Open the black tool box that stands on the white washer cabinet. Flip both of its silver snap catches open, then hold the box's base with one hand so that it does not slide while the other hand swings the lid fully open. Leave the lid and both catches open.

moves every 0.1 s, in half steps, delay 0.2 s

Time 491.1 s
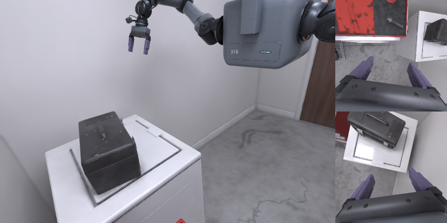C526 R453525498469593481414481547094e529469562 L560523291469595509456477587094e644457332

hold
B500500497
B500500488
B500500476
B500500465
B500500455
B500500445
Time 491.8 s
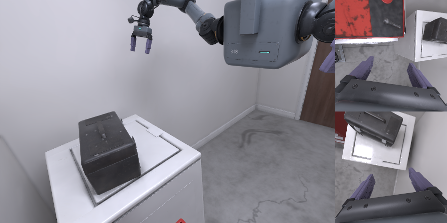C526 R457525508468593483417481553094e536469567 L549523294470595511462477590094e636457329

B500500437
B500500431
B500500427
B500500425
B500500424
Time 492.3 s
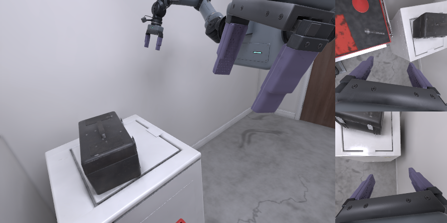C526 R475525541465593491433481572094e567469578 L513523311474595518485477596094e605457324

B500500425
B500500428
B500500432
B500500438
B500500447
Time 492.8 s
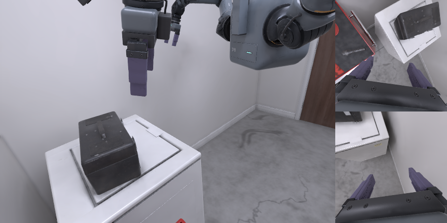C526 R505525572464593502455481588094e604469583 L477523341480595525513477597094e569457327

B500500457
B500500467
B500500477
B500500489
hold
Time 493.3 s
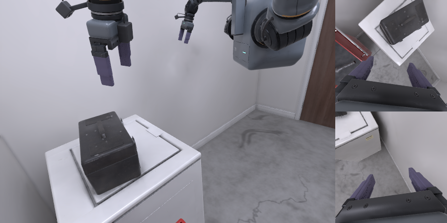C526 R524525585464593507469481593094e622469581 L462523360484595527527478594094e552457333

hold
R482516480487492508460e506510503 L510520499510498499460 B500500500
R461532457474482517500e508532515 L522544499522494501500
R448548435463478522500e500564534 L532568502534492502500
R434556419456476527500 L537580511544490504500
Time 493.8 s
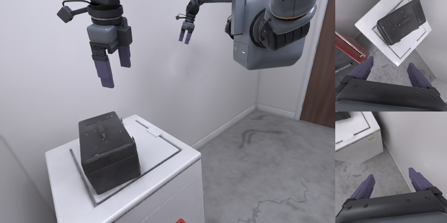C526 R523528583460592500467486593094e625470580 L463526361484593533527472592094e551459331

R430558413458478529500 L537582527550490506500
R432558413463482526500 L533580544549490510500
R432558413467488522500 L527574560547490512500
R434558415471492521500 L523564571547490514500
R436558413476494517500 L518556581546488516500e552682501
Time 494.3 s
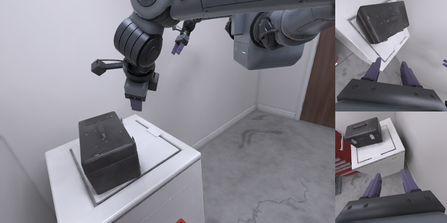C526 R505543561445573459449509586054e621489590 L472547369474571566521438575054e565494309

R438556414478496513500 L511548586542484517500e550664520
R439556412482498512500 L505542587538482515500e544638532
R441556412487500508500 L503538589533480512500e540614537
R441556412489500507500 L501538591523476509500
R443556412491500505500 L497540588511474505500
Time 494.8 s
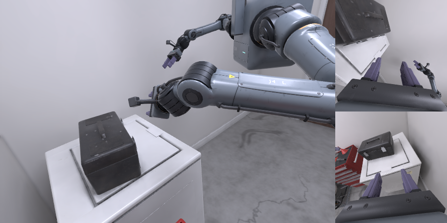C526 R487559537438555443443519580054e604504597 L476561392456536582523416549054e578539310

R443554410496502503500 L492550584496474501500
R441554410 L487562575480472496500
R441554410502504502500 L482572560465468494500
R443554410504504500500 L480576544453466492500
R445554410506504499500 L479572526446468493500
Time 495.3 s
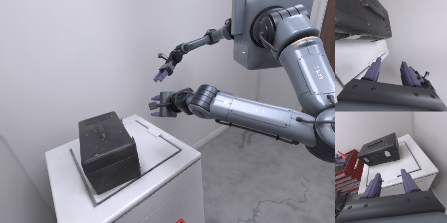C526 R471574512436549441443522579054e580526595 L474575415436536568512417555054e578560321

R443550410508504499500e412558443 L479564509444470493500
R446548417510506499500e417546439 L480554498448470494500
R449544423512506501500 L481542494452470496500
R454542430512506501500 L483538490456472496500
R456536436512506500500 L486532486462476497500
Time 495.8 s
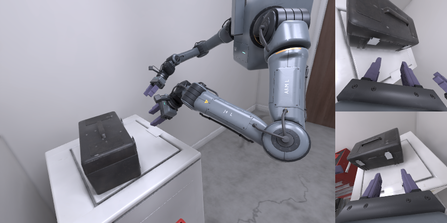C526 R454589486434554447446516583054e552546578 L468593420424563518485456589054e560575339

R457532442512506500500 L486528480464476497500
R457532442514506502500 L488526480464474497500
R457534442516508502500 L490522483466474498500
R462528451514508504500 L492514485470478498500
R471522462510506503500 L493510489476484499500
